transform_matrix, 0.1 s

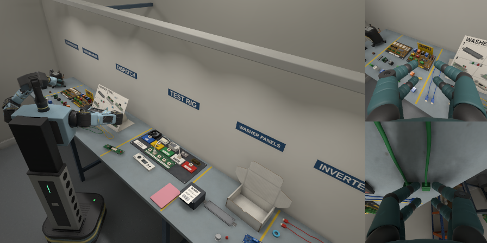R 433 25 28, 20 57 -79, -94 33 0, 21, tips 19 -18 131, 19 18 131, -19 18 131, -19 -18 131. L 570 156 341, 79 -20 -57, -25 -97 0, 29, tips 19 23 131, 19 -23 131, -19 -23 131, -19 23 131. Base. Camera -1167 -881 1219, 82 0 -57, 3 -100 5
right matrix: -0.260 -0.944 0.204 0.433 -0.751 0.331 0.572 0.025 -0.607 -0.004 -0.795 0.028; gripper: 0.021; thumb: 0.019 -0.018 0.131; index: 0.019 0.018 0.131; middle: -0.019 0.018 0.131; ring: -0.019 -0.018 0.131
left matrix: 0.554 -0.248 0.795 0.570 -0.140 -0.969 -0.204 0.156 0.821 0.001 -0.572 0.341; gripper: 0.029; thumb: 0.019 0.023 0.131; index: 0.019 -0.023 0.131; middle: -0.019 -0.023 0.131; ring: -0.019 0.023 0.131
base: 0.000 0.000 0.000

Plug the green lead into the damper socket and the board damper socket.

right matrix: -0.260 -0.943 0.206 0.433 -0.748 0.332 0.575 0.025 -0.610 -0.005 -0.792 0.027; thumb: 0.019 -0.019 0.131; index: 0.019 0.019 0.132; ring: -0.019 -0.018 0.132
left matrix: 0.554 -0.248 0.795 0.569 -0.140 -0.969 -0.204 0.155 0.821 0.002 -0.571 0.341; thumb: 0.019 0.022 0.131
